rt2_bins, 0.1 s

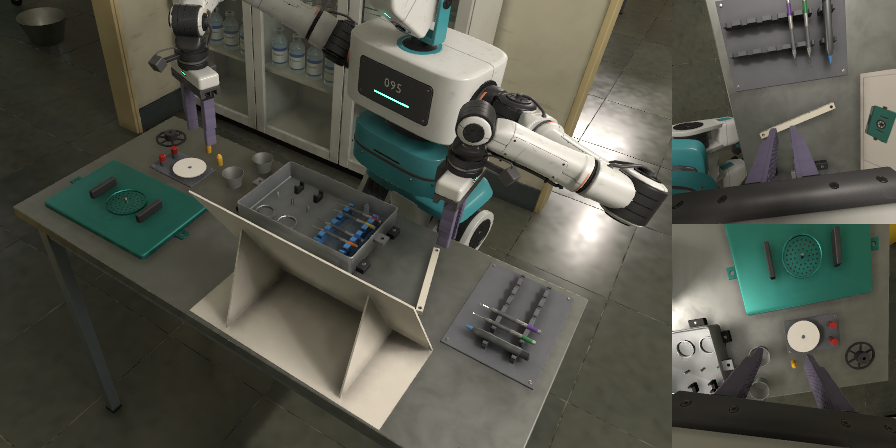R 456 -294 986, 0 0 -100, -11 -99 0, 70. L 300 289 959, 0 -1 -100, 98 19 0, 20. Base. Camera 1078 686 1714, -56 -50 -66, -70 72 5

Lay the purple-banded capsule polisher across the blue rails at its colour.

0 128 128 128 128 128 128 116 129 147 128 128 128 128 214 128 128 128
